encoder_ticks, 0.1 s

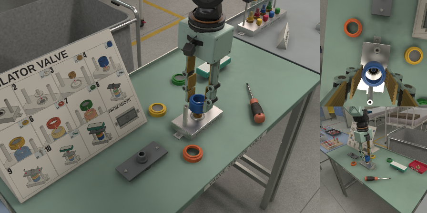R joints -28 51 80 0 50 -61, 839 435 94, 0 0 -100, 100 -1 0, 54. Torso joints 156. Camera 379 1066 736, 53 -54 -66, -71 -70 0
1726,2623,2955,2048,2614,1354,54,156

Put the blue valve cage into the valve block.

1726,2626,2956,2048,2610,1354,45,156
